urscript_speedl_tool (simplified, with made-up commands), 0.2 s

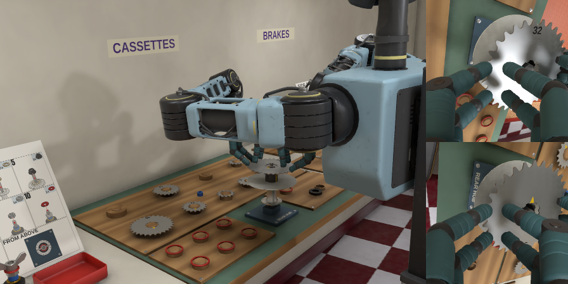R 195 373 1115, -34 92 19, -82 -39 42, 9, tips 19 -12 131, 19 13 131, -19 12 131, -19 -13 131. L 98 371 1168, 33 93 -17, 83 -37 -43, 10, tips 19 13 131, 19 -13 131, -19 -13 131, -19 13 131. Base. Camera 530, -1 27 96, 100 4 0

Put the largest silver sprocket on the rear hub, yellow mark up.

right: speedl(in_tool([-0.002, 0.001, 0.000, 0.01, -0.01, -0.04]), a=5)
right: rq_move(255)
right: set_thumb([-0.001, -0.005, 0.001])
right: set_index([0.000, 0.000, 0.000])
right: set_middle([0.000, 0.000, 0.000])
right: set_ring([0.000, 0.000, 0.000])
left: speedl(in_tool([0.000, 0.000, 0.000, 0.04, 0.00, -0.05]), a=5)
left: rq_move(255)
left: set_thumb([0.000, 0.000, 0.000])
left: set_index([0.000, 0.000, 0.000])
left: set_middle([0.000, 0.000, 0.000])
left: set_ring([0.000, 0.000, 0.000])
set_base([0.000, 0.000, 0.00])
